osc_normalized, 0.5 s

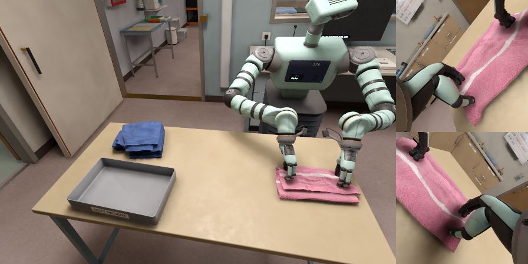R 667 -126 27, 4 0 -100, 99 11 4, 39, tips 13 12 104, 18 65 105, 4 64 105. L 666 53 24, 4 -1 -100, -99 11 -4, 41, tips 13 -13 104, 17 -68 104, 3 -66 105. Base. Camera 1269 -323 653, -78 -18 -60, -19 98 -5

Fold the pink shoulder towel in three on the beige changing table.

[0.000, 0.000, 0.000, 0.000, 0.000, 0.000, 0.07, -0.001, 0.010, 0.001, 0.000, 0.000, 0.000, 0.000, 0.000, 0.000, 0.000, 0.000, 0.000, 0.000, 0.000, 0.000, 1.00, 0.026, -0.256, -0.068, 0.000, 0.164, -0.017, 0.001, 0.088, -0.014, 0.000, 0.000, 0.000]
